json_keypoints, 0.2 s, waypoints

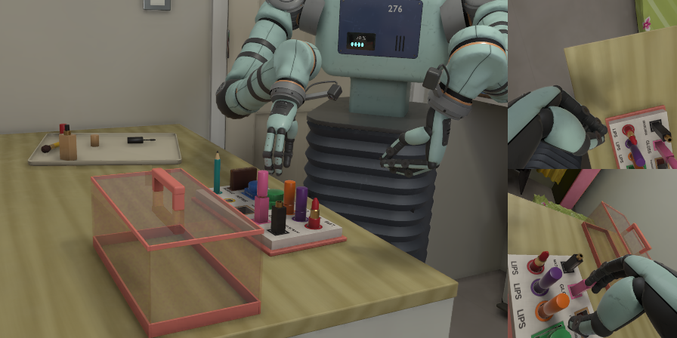R 556 -77 911, 2 3 -100, 100 -8 1, 42, tips 13 12 105, 21 67 106, 6 67 105. L 621 117 957, -10 -88 -47, -4 -47 88, 0, tips 10 -34 103, 18 -39 104, 3 -42 105. Base. Camera 1553 234 1195, -91 -33 -27, -35 94 4
{"right": {"points": [553.8, -79.7, 1031.2, 524.6, -74.3, 910.8, 586.8, -79.0, 911.6], "thumb": [12.8, 12.0, 104.5], "index": [20.5, 67.4, 105.7], "middle": [5.8, 66.6, 105.1]}, "left": {"points": [632.8, 222.4, 1012.9, 620.9, 112.4, 965.4, 621.8, 121.7, 947.7], "thumb": [9.8, -33.9, 103.1], "index": [18.3, -38.5, 104.2], "middle": [3.2, -41.6, 105.2]}, "base": [0.0, 0.0, 0.000]}

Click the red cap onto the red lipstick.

{"right": {"points": [508.5, -172.1, 1032.6, 479.3, -163.1, 912.4, 540.1, -177.8, 912.8], "thumb": [12.9, 12.4, 104.5], "index": [20.5, 66.7, 105.4], "middle": [5.8, 65.8, 105.1]}, "left": {"points": [632.8, 221.7, 1013.3, 620.8, 111.8, 965.4, 621.6, 121.2, 947.8], "thumb": [10.9, -35.9, 102.5], "index": [18.9, -40.5, 104.2], "middle": [3.4, -40.8, 104.4]}, "base": [-0.3, 0.1, 0.000]}
